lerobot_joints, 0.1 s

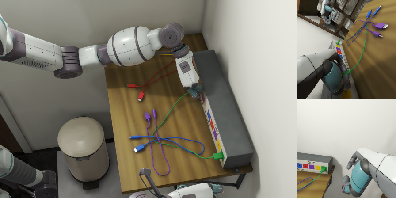R joints 26 59 -22 126 26 -50 70, 642 -256 153, 34 40 -85, 94 -21 28, 14, tips 24 34 133, 26 83 136, 9 54 93. L joints 41 22 -11 92 59 -80 -82, 759 192 46, 45 -2 -89, -1 100 -3, 0, tips 25 -44 134, 27 -72 135, 9 -56 78. Torso joints 533. Base. Camera 418 -640 1205, 10 58 -81, 98 -18 -1
{"right_j1.pos": 25.6, "right_j2.pos": 58.5, "right_j3.pos": -22.4, "right_j4.pos": 126.3, "right_j5.pos": 26.1, "right_j6.pos": -50.5, "right_j7.pos": 70.1, "right_grip.pos": 12, "right_thumb_x.pos": 24.2, "right_thumb_y.pos": 33.9, "right_thumb_z.pos": 133.4, "right_index_x.pos": 25.9, "right_index_y.pos": 82.6, "right_index_z.pos": 135.6, "right_middle_x.pos": 8.7, "right_middle_y.pos": 54.2, "right_middle_z.pos": 92.7, "left_j1.pos": 41.3, "left_j2.pos": 22.0, "left_j3.pos": -11.4, "left_j4.pos": 91.6, "left_j5.pos": 59.5, "left_j6.pos": -79.8, "left_j7.pos": -81.8, "left_grip.pos": 0, "left_thumb_x.pos": 25.4, "left_thumb_y.pos": -43.8, "left_thumb_z.pos": 133.6, "left_index_x.pos": 26.9, "left_index_y.pos": -72.4, "left_index_z.pos": 135.0, "left_middle_x.pos": 9.1, "left_middle_y.pos": -55.9, "left_middle_z.pos": 78.3, "t1.pos": 533.4, "forward.pos": 0.0, "left.pos": 0.0, "turn_left.pos": 0.0}

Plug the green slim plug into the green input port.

{"right_j1.pos": 25.7, "right_j2.pos": 58.5, "right_j3.pos": -22.5, "right_j4.pos": 126.2, "right_j5.pos": 26.2, "right_j6.pos": -50.5, "right_j7.pos": 70.0, "right_grip.pos": 12, "right_thumb_x.pos": 24.1, "right_thumb_y.pos": 33.7, "right_thumb_z.pos": 133.7, "right_index_x.pos": 25.5, "right_index_y.pos": 82.0, "right_index_z.pos": 135.4, "right_middle_x.pos": 8.7, "right_middle_y.pos": 54.2, "right_middle_z.pos": 92.8, "left_j1.pos": 41.9, "left_j2.pos": 21.9, "left_j3.pos": -11.5, "left_j4.pos": 90.7, "left_j5.pos": 59.5, "left_j6.pos": -79.7, "left_j7.pos": -82.1, "left_grip.pos": 0, "left_thumb_x.pos": 27.1, "left_thumb_y.pos": -64.0, "left_thumb_z.pos": 122.2, "left_index_x.pos": 30.9, "left_index_y.pos": -54.0, "left_index_z.pos": 124.1, "left_middle_x.pos": 9.1, "left_middle_y.pos": -55.9, "left_middle_z.pos": 78.1, "t1.pos": 533.5, "forward.pos": 0.2, "left.pos": -0.1, "turn_left.pos": 0.0}
